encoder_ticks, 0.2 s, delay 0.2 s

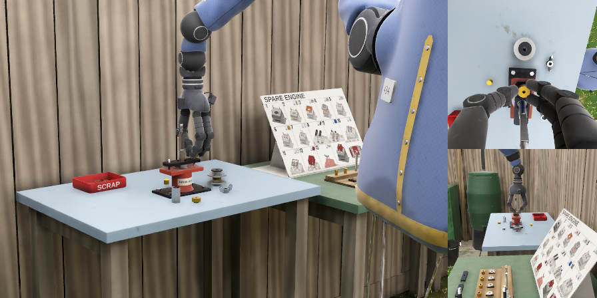R joints 11 124 -52 107 -44 24 -19, 356 -858 918, 0 4 -100, -44 90 4, 13, tips 0 -19 176, 15 16 177, -15 18 178. Torso joints 648. Base. Camera 773 1176 1322, -24 -95 -19, -97 24 1
2169,3461,1456,3265,1549,2320,1833,13,0,-19,176,15,16,177,-15,18,178,648,0,0,2048

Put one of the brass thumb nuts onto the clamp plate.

2169,3461,1456,3265,1549,2319,1833,24,0,-25,177,15,22,178,-15,24,178,648,0,0,2048
